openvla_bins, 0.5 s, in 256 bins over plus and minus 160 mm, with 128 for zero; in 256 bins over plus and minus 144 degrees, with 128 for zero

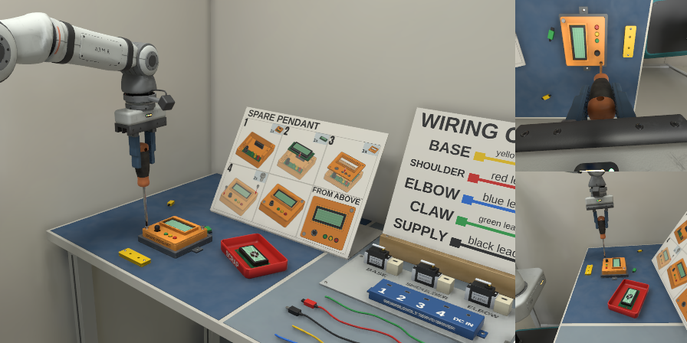R -256 -25 1183, -2 95 33, -56 26 -79, 32. Camera 566, 2 -95 -32

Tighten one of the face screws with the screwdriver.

128 128 128 127 181 146 51
